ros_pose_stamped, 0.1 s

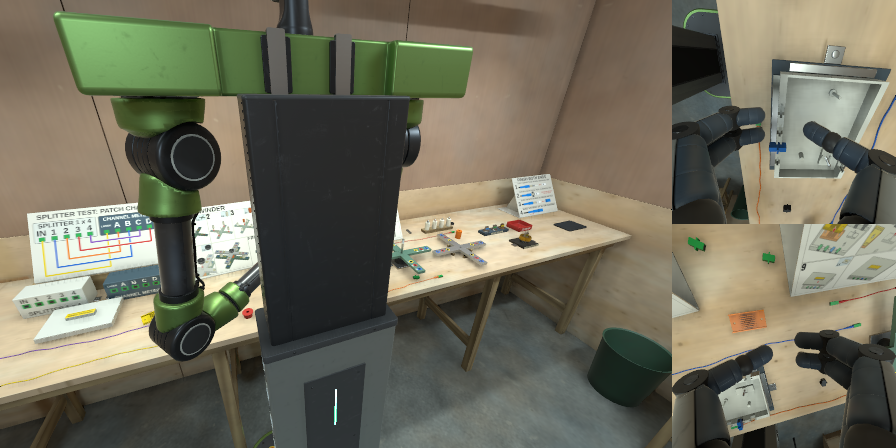R 572 -223 1007, 18 -19 -97, -8 -98 18, 21, tips 0 -20 129, 12 19 130, -12 19 130. L 316 -1 893, 1 -1 -100, 100 -2 1, 37, tips 0 28 129, 12 -26 130, -12 -26 131. Base. Camera -506 131 1543, 84 -33 -42, -36 -93 1
right_pose: {position: {x: 0.5722, y: -0.2233, z: 1.0071}, orientation: {x: 0.991, y: -0.033, z: 0.092, w: 0.093}}
right_gripper: {position: 0.0212}
right_thumb: {thumb_x: 0.0000, thumb_y: -0.0197, thumb_z: 0.1289}
right_index: {index_x: 0.0115, index_y: 0.0186, index_z: 0.1301}
right_middle: {middle_x: -0.0115, middle_y: 0.0186, middle_z: 0.1301}
left_pose: {position: {x: 0.3157, y: -0.0011, z: 0.8926}, orientation: {x: 0.714, y: 0.700, z: -0.002, w: 0.006}}
left_gripper: {position: 0.0371}
left_thumb: {thumb_x: 0.0000, thumb_y: 0.0278, thumb_z: 0.1295}
left_index: {index_x: 0.0115, index_y: -0.0264, index_z: 0.1303}
left_middle: {middle_x: -0.0115, middle_y: -0.0263, middle_z: 0.1309}
base: {forward: 0.0000, left: 0.0000, turn_left: 0.000}

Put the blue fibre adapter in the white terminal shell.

right_pose: {position: {x: 0.5164, y: -0.1858, z: 0.9798}, orientation: {x: 0.995, y: -0.029, z: 0.061, w: 0.070}}
right_gripper: {position: 0.0221}
right_thumb: {thumb_x: 0.0000, thumb_y: -0.0202, thumb_z: 0.1291}
right_index: {index_x: 0.0115, index_y: 0.0191, index_z: 0.1303}
right_middle: {middle_x: -0.0115, middle_y: 0.0191, middle_z: 0.1303}
left_pose: {position: {x: 0.3153, y: 0.0244, z: 0.8926}, orientation: {x: 0.714, y: 0.700, z: 0.000, w: 0.006}}
left_thumb: {thumb_x: 0.0000, thumb_y: 0.0279, thumb_z: 0.1294}
left_index: {index_x: 0.0115, index_y: -0.0265, index_z: 0.1302}
left_middle: {middle_x: -0.0115, middle_y: -0.0263, middle_z: 0.1308}
base: {forward: -0.0001, left: 0.0000, turn_left: 0.000}
